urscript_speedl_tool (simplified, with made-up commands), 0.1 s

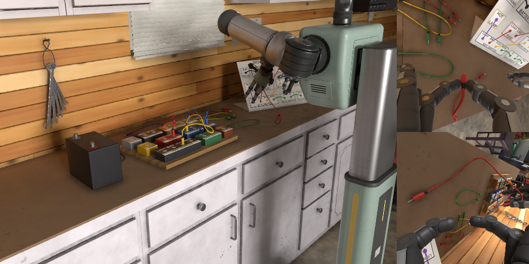R 445 510 2073, -60 65 -48, -25 -72 -65, 20, tips 0 -20 128, 23 102 129, 0 18 131, -23 103 129. L 300 466 1934, -3 74 67, 74 -43 51, 5, tips 0 13 144, 23 -84 143, 0 -9 146, -23 -78 145. Base. Camera 658, -1 33 94, 100 2 0

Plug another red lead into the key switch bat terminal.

right: speedl(in_tool([0.038, -0.112, -0.013, 0.34, 0.33, -1.37]), a=5)
right: rq_move(215)
right: set_thumb([0.000, 0.000, 0.000])
right: set_index([0.000, 0.000, 0.000])
right: set_middle([0.000, 0.000, 0.000])
right: set_ring([0.000, 0.000, 0.000])
left: speedl(in_tool([0.000, 0.000, 0.000, 0.00, 0.00, 0.00]), a=5)
left: rq_move(255)
left: set_thumb([0.000, 0.000, 0.000])
left: set_index([0.000, 0.000, 0.000])
left: set_middle([0.000, 0.000, 0.000])
left: set_ring([0.000, 0.000, 0.000])
set_base([0.000, 0.000, 0.00])
